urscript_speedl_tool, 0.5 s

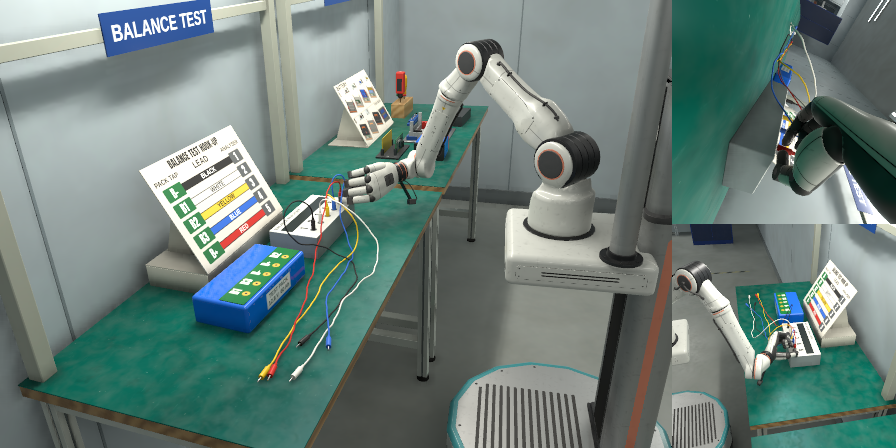R -26 665 1656, -96 22 16, -19 -12 -97, 1, tips 25 50 154, 26 83 156, 9 62 101, -14 58 88, -30 55 81. Base. Camera 756, -2 42 91, 100 5 0

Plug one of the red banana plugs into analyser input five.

speedl(in_tool([-0.031, 0.008, -0.001, 0.03, 0.01, -0.13]), a=5)
rq_move(243)
set_thumb([0.000, 0.000, 0.000])
set_index([0.000, 0.000, 0.000])
set_middle([0.000, 0.000, 0.006])
set_ring([0.000, 0.000, 0.009])
set_little([0.000, 0.000, 0.002])
set_base([0.000, 0.000, 0.000])
